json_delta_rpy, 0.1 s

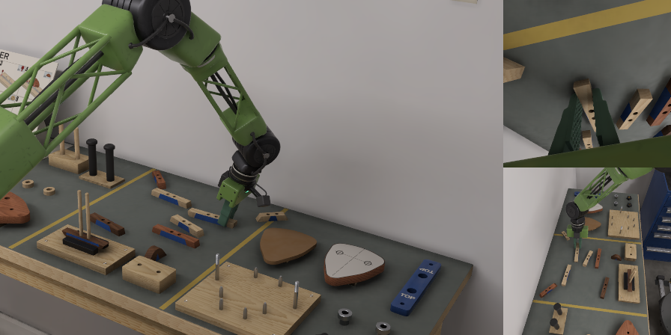R 939 -27 4, -6 30 -95, -99 -17 0, 17. Base. Camera -346 -1028 883, 74 53 -41, 60 -80 4

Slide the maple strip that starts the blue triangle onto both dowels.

{"arm": {"position": {"x": -2.7, "y": 1.4, "z": 11.9}, "grip": 0.00}}
